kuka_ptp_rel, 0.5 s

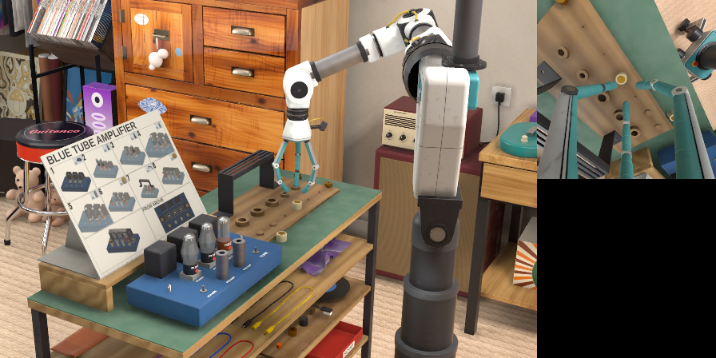R joints 48 93 -71 102 -94 66 99, 352 -500 80, 0 0 -100, -2 100 0, 41, tips 0 -27 199, 23 14 199, -23 13 199. Torso joints 488. Base. Camera 149 1747 992, 12 -92 -37, -99 -13 1

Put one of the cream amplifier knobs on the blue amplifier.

PTP_REL {A1 -0.68, A2 -0.27, A3 -0.36, A4 -0.94, A5 0.04, A6 -1.06, A7 -0.67}
GRIP(41.5)
